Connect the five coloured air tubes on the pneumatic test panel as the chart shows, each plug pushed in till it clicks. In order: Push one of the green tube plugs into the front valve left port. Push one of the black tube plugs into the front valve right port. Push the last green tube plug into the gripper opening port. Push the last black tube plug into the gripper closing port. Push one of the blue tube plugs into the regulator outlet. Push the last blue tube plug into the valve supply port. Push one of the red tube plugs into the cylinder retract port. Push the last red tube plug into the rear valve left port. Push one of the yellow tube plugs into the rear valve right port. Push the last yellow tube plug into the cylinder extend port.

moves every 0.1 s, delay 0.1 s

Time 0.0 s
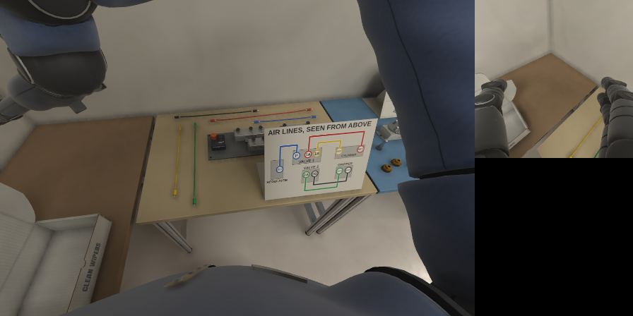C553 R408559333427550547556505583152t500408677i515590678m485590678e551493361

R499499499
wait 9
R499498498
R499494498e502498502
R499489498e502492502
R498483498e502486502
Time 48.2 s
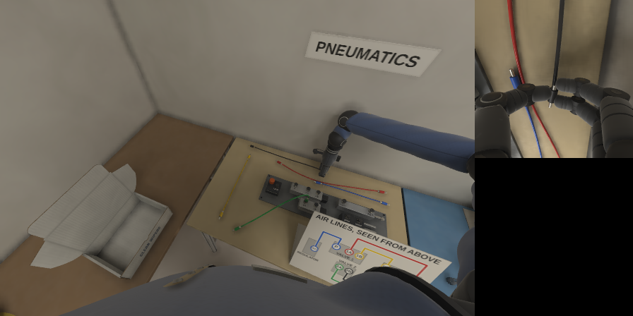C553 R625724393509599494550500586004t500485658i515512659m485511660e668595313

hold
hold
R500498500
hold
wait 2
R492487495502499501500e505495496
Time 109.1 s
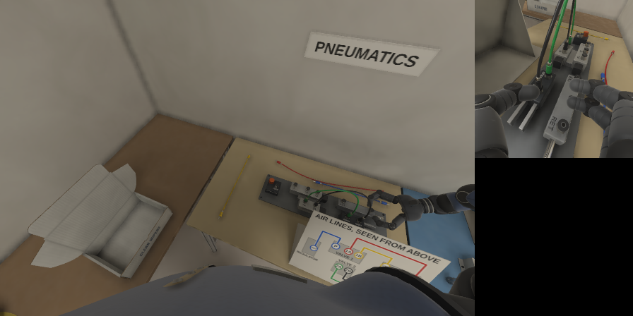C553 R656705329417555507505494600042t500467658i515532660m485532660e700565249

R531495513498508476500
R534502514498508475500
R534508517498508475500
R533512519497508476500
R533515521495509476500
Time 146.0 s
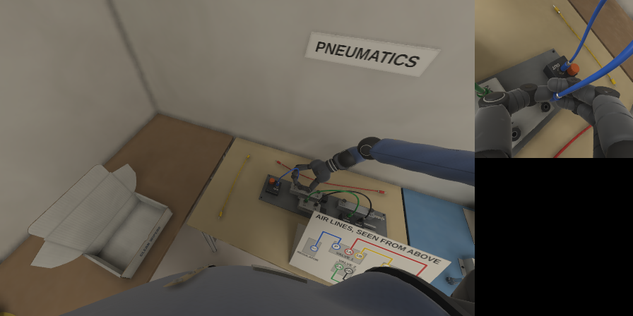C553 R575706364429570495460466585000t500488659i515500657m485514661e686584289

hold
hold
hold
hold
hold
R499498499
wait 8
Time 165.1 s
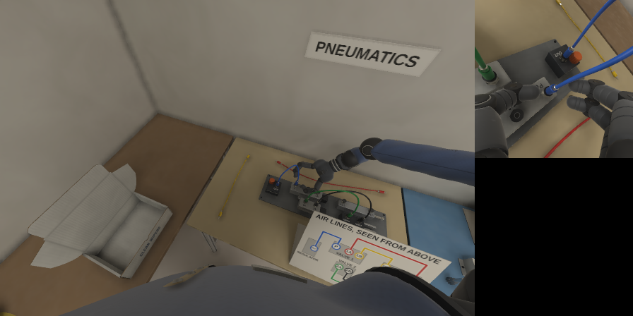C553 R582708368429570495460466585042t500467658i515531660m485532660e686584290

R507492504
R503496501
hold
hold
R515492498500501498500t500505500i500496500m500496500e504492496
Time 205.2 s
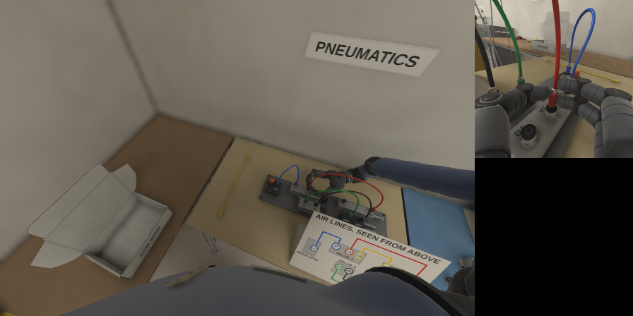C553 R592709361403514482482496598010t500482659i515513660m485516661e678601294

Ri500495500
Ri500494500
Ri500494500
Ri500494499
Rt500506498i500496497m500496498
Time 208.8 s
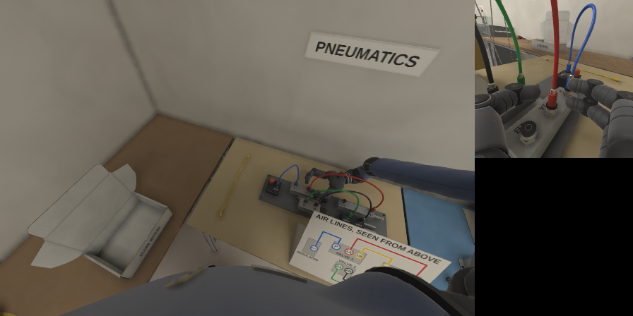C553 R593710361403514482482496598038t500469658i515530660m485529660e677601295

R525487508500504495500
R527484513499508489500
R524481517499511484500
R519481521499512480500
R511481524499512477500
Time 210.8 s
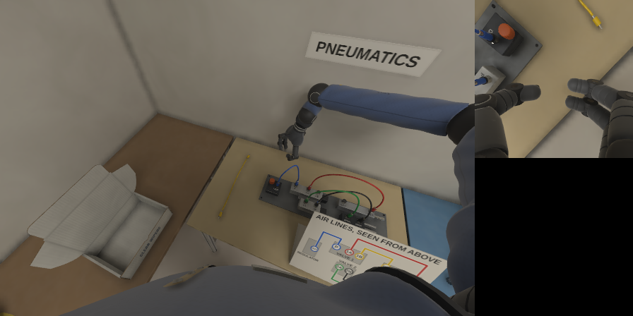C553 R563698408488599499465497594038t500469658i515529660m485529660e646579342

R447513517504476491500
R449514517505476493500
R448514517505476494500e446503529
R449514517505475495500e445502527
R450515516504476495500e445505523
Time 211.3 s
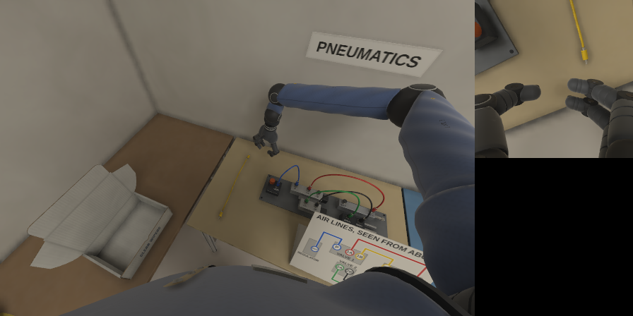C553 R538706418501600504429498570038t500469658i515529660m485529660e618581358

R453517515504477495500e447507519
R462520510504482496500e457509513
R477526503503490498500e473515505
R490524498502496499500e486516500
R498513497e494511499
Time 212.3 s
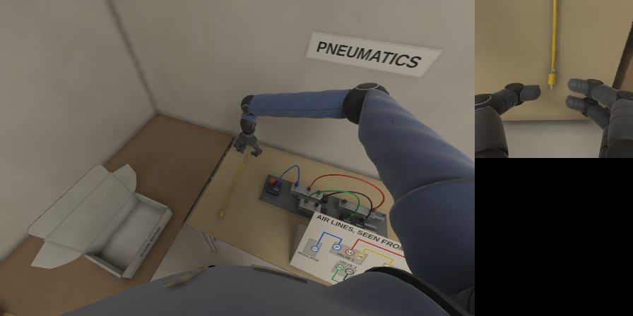C553 R520719423505599510411500545038t500469658i515529660m485529660e599587364

R499521494500502500500i500495500m500495500
R500517496t500503499i500498499m500498499
R500513498t500501500i500499500m500499500
R500511499t500501499i500496499m500497499
R499510500t500506497i500492498m500493498
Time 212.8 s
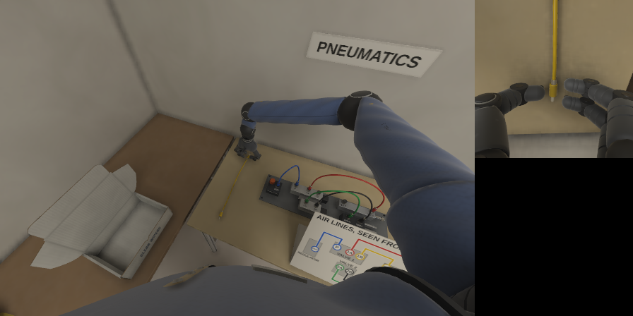C553 R520729422506599510412500547026t500475658i515524660m485524660e597593362

R500510500t500499500i500501500m500500501e494506500
R500506500t500498502i500503501m500502501
hold
R500501499i500505504
Ri500506504
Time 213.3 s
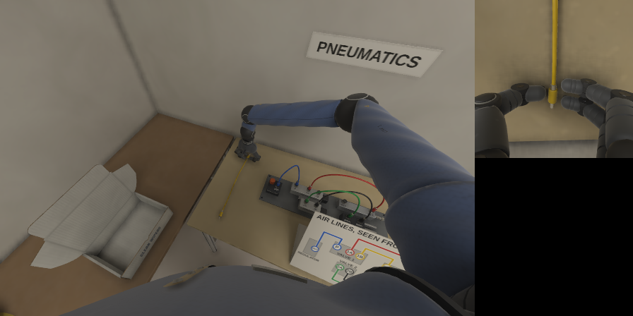C553 R520732422505599510412500547022t500477657i515520658m485523660e596594363

Rt500503501i500500503m500496500
Rt500504501i500498502m500495500
Rm500495500
Rt500503501i500497502m500495500
Rt500503501m500495500
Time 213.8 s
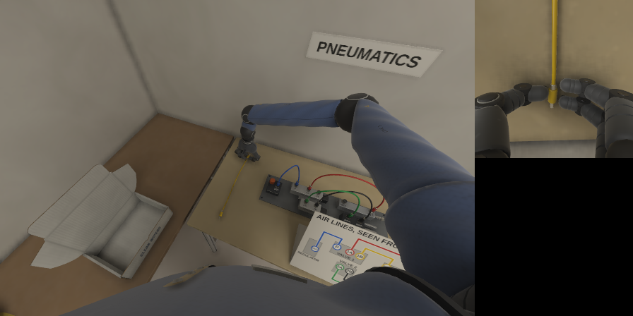C553 R520731422505599510412500547015t500481658i515518658m485518660e596594363

Ri500498502m500495500
Rt500503501i500497502m500495500
Rt500498501i500497502m500501500
Ri500497502m500501500
Rt500502498i500499500m500496498
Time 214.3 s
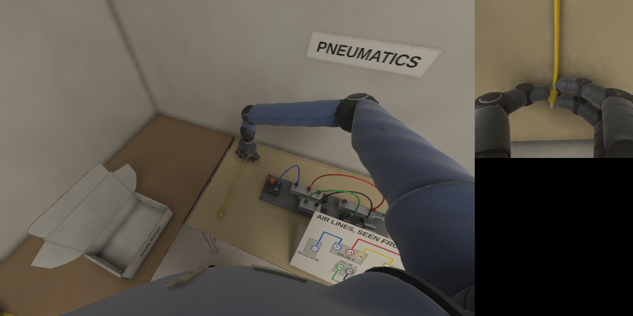C553 R520731422505599510412500547009t500482658i515513659m485515660e596594363

R501500499t500509495i500496498m500490495
R501498498t500515492i500492496m500487493
R500494499t500515491i500490495m500487493
R499491499t500514492i500489495m500487494
R499488499t500512494i500492497m500489495
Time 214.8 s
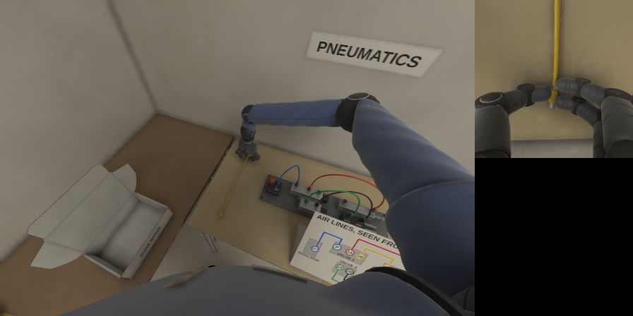C553 R520730422505599510412500547005t500485657i515512658m485512659e597593362

R499488499t500510495i500493498m500490496
R499487499
R499488499t500511494i500492496m500489495
R499492499
R499496499
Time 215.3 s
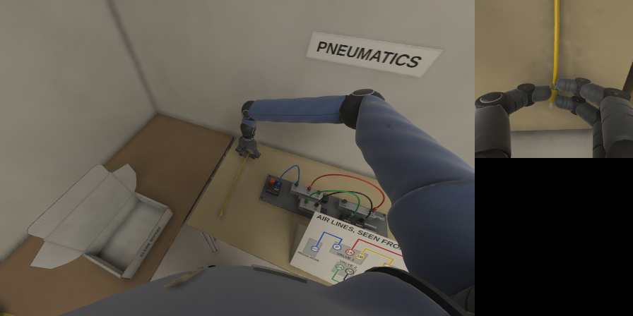C553 R520725422505599510412500547004t500485658i515512659m485512660e599590363

hold
hold
hold
R505480500498511502500
R511462501495521505500e518487498
R515452503494525506500t500512493i500491496m500489494e523483497
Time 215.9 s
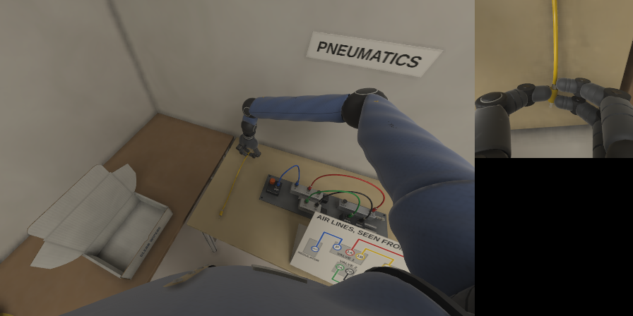C553 R522718422503600507419499559004t500485658i515512659m485512660e603588362

R515454502493525506500t500514492i500490495m500487494e523487495
R516456500493525507500t500515491i500489494m500486493e526490493
R517457499494525508500t500516490i500488494m500485492e532489490
R519459498495525509500
R521460496495524510500t500517490
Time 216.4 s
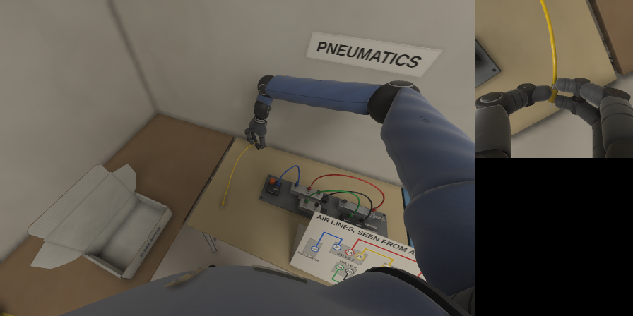C553 R530696422491600498453497588004t500485658i515512659m485512660e619581358

R524463494496524512500
R524465492497523513500
R525467491498523513500
R525468490498523513500
R527470489498522514500e551503459
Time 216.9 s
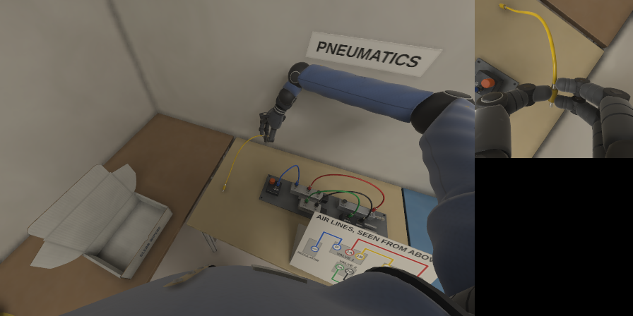C553 R541680420472596501490496599004t500486659i515512659m485512661e639581346

R530473487499520514500e552502454
R534476484500518513500
R537479482501517513500
R541483480502515513500
R544487478502513513500
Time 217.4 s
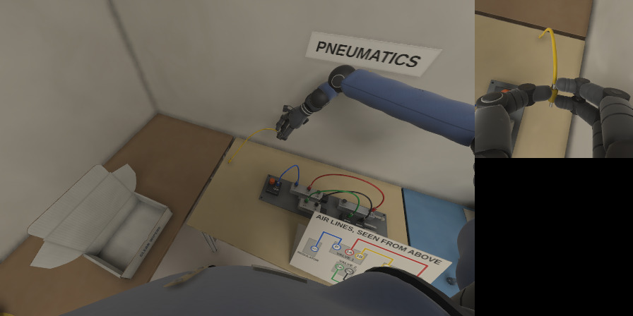C553 R559667412452587516527498596004t500486659i515512659m485512661e670582316

R546491476503511513500e545497431
R548495474504510513500e542493428
R547500474505508513500e536492430
R545506474506506513500e530492433
R543514475506505513500
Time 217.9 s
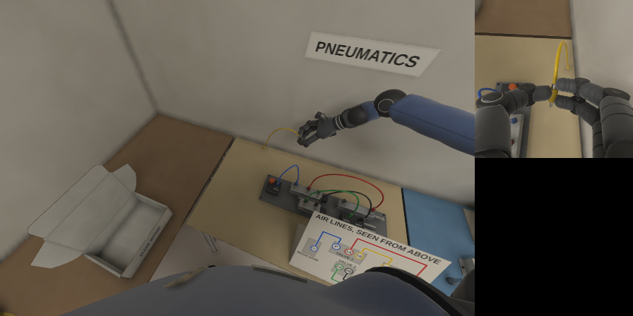C553 R580665402440575529542499591004t500486659i515512659m485512661e687580289

R540521475507504513500
R537528475507502514500
R535534475508501514500
R533539476508500514500
R530541476508499515500
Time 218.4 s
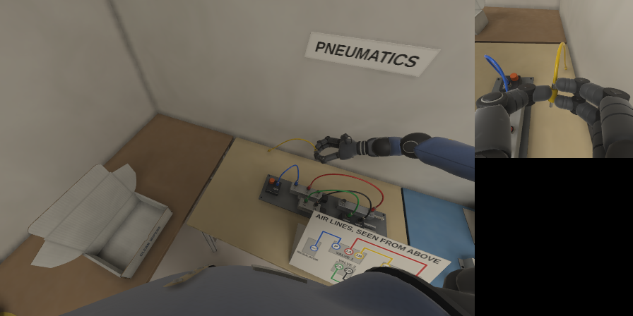C553 R601680389425553539547500588004t500486659i515512659m485512661e696578262

R526539474508495515500
R522537472508491514500
R515531470507487513500e492525510
R509526469506483513500
R504520470506480512500
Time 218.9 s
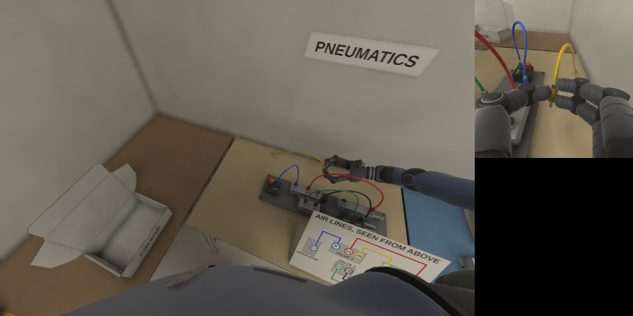C553 R611697375408528529530499595004t500486659i515512659m485512661e693589263

R499516471506480510500
R494511473506481507500
R489507474506482505500
R486503477506483503500t500517489i500487493m500484491
R485501479505485501500
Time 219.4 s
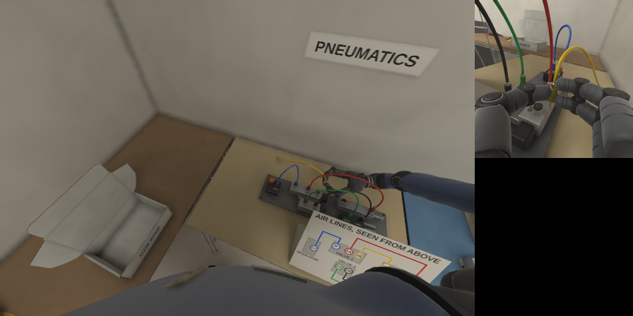C553 R609703361401515503502492600004t500486659i515512659m485512661e689594273

R490499487503490500500
R495499494
Rt500516490i500488494m500485492
R498498499t500513492i500491495m500488494
hold
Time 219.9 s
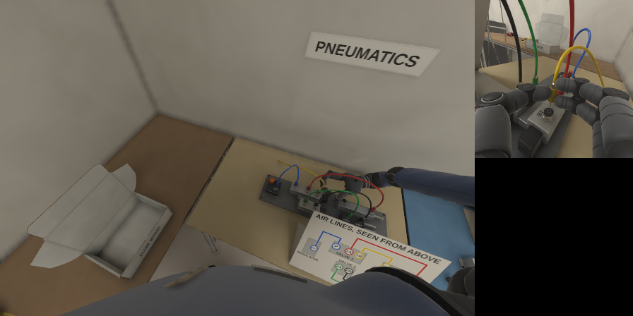C553 R606703357401514493491488599004t500485659i515511660m485512661e687592281

hold
hold
hold
hold
R499501499499500502500
R500504499498500503500
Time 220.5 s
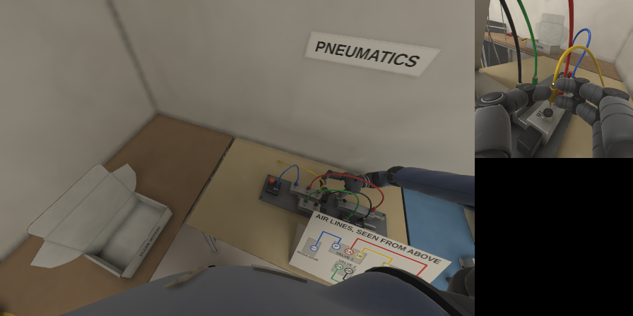C553 R606703357401514492491488599004t500485659i515511660m485512661e686592282

R500507498498500503500
R501506499498501503500
R498506498
R496504499
R494503499
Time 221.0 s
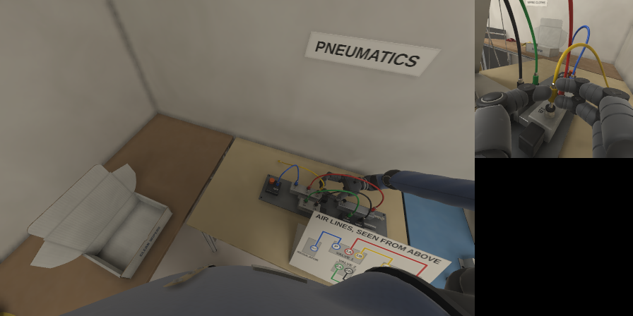C553 R606706357401509493492491599004t500485659i515511660m485512661e684597282

R495502499
R496501499
R497501499
R498502499
R500502499
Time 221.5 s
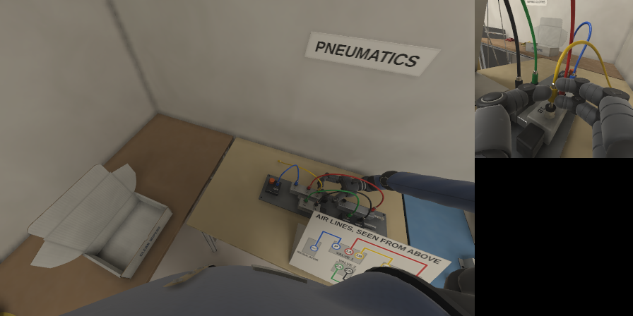C553 R605708357401509493492491599004t500485659i515512660m485512661e684598283

R500504499t500514491i500490494m500486493
R500503499t500516490i500488494m500485492
R501502499t500517488i500487492m500484491
hold
R500500499500500500500i500487493
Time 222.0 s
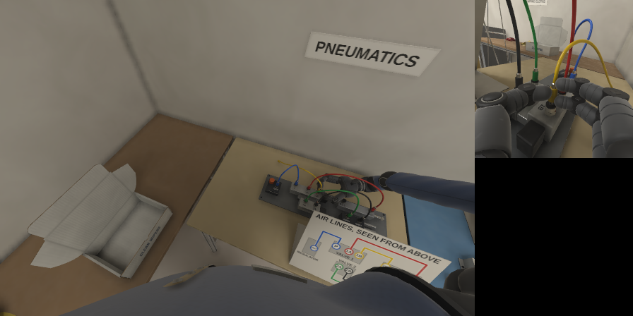C553 R605709357401509493492491599004t500485659i515511660m485512661e683599283

hold
Rt500517489
Rt500512492i500492495m500490494
R500499499t500501497i500502498m500500497
R498498499499500498500t500494499i500508500m500507499
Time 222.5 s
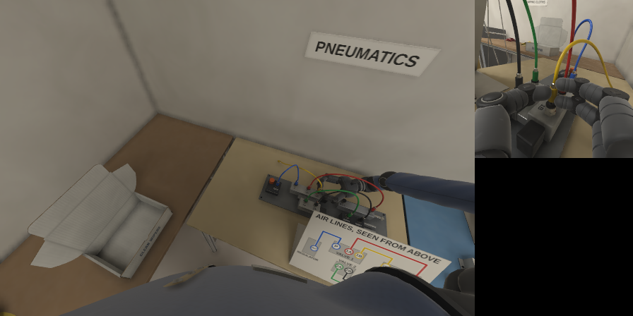C553 R605709357401509493492491599004t500485659i515512660m485512661e683600284

R496496499497500497500t500493500i500509501m500509500
R494495499497500496500t500493501i500508501m500508500
R494495499497501496500t500497500i500503500m500504500
R495496499m500501500
R498498499499500499500i500499500m500499500
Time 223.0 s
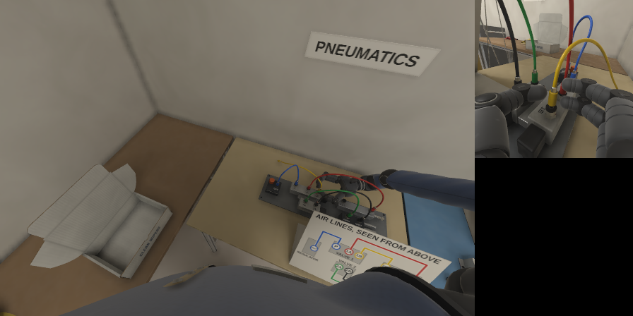C553 R603708357401514493492496600020t500478658i515521660m485521660e685596282

Rt500501500
R499498499
Rt500504500i500496500m500496500
Rt500505500i500495500m500495500
hold
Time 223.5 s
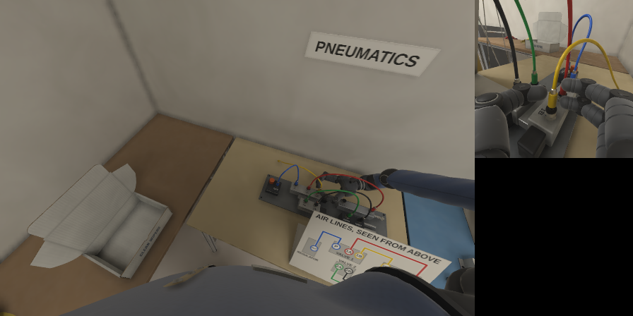C553 R603708356401514492492497600015t500480658i515518660m485518660e685596283

Rt500503500i500495500m500495500
Rt500498500i500495500m500500501
Ri500495500m500501500
Ri500495500
Ri500495500
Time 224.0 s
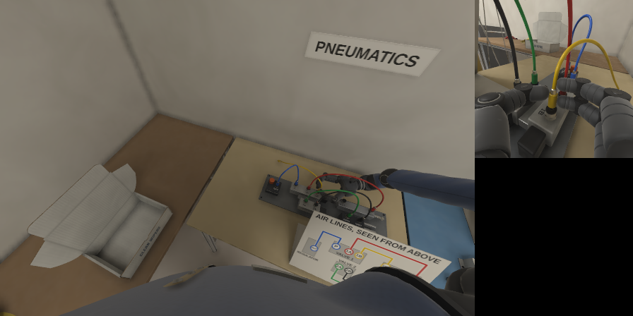C553 R603708357401514492492497600010t500481658i515512660m485516661e685596283

Ri500495500
Ri500494499
Ri500494499
Rt500502500i500499499m500499500
Rt500508496i500495496m500494497
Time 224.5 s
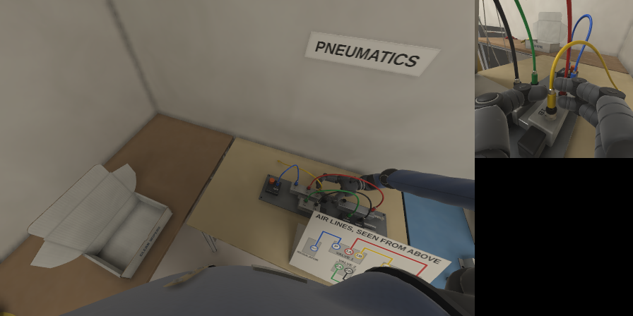C553 R603708356401514492492497600010t500479659i515507661m485517660e685596283

Rt500515493i500490493m500490495
Rt500518490i500486491m500487493
Ri500486492
R500501500
R500503500t500516491
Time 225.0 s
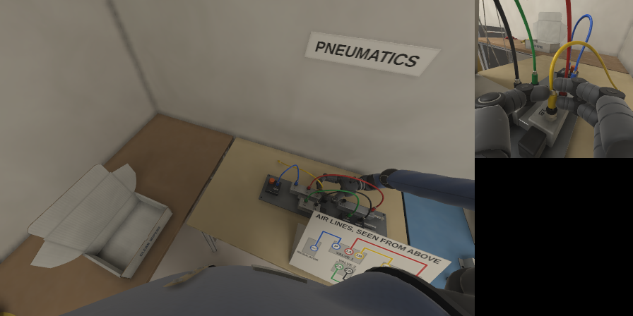C553 R603708356401514492492497600004t500483658i515507659m485513659e685596283

R500505501
R500506501
R500507499
R500508498
R500507498
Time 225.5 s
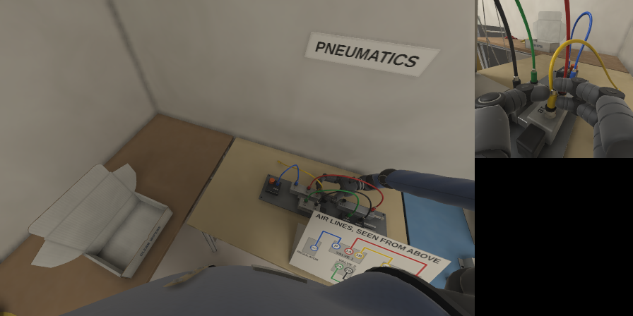C553 R604710357401514492492497600004t500483658i515507659m485513658e684598284

R500507499
hold
hold
R500503499
R500500499
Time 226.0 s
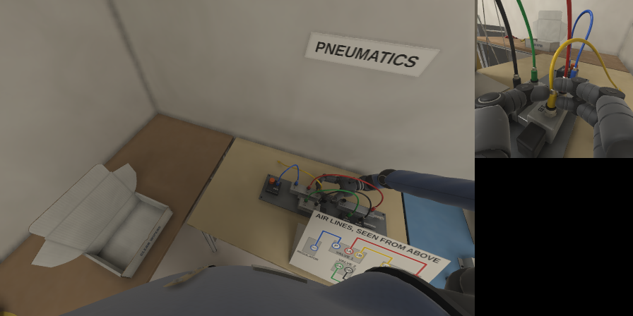C553 R604710358401514492492497600004t500483658i515507659m485512658e684598285

R499499499
R499498499
hold
hold
hold
